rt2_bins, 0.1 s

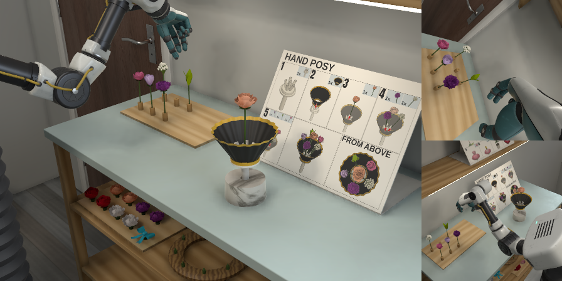R 628 -292 256, 19 -24 -95, 84 55 2, 49, tips 15 15 124, 24 78 125, 6 79 125, -10 40 66, -21 39 60. Base. Camera -349 -1436 702, 62 65 -44, 71 -70 -5

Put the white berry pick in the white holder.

0 135 144 123 126 127 132 125 128 128 128 128 128 128 128 128 128 128 128 128 128 128 128 128 128 128
